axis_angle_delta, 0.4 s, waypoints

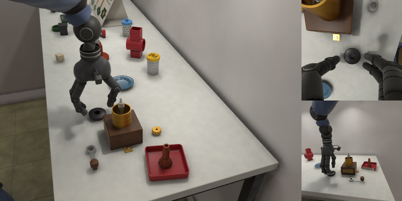R 653 -351 50, 0 0 -100, -98 21 0, 67, tips 0 -46 176, 15 44 178, -15 44 178. Base. Camera 408 -1071 618, 43 68 -59, 85 -53 2

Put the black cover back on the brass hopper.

position: 0.1 -0.1 -2.6; rotation: -0.37 -0.92 0.10 0.3; gripper: 6.7; thumb: 0.0 0.0 0.0; index: 0.0 0.0 0.0; middle: 0.0 0.0 0.0
base: 0.0 0.0 0.0
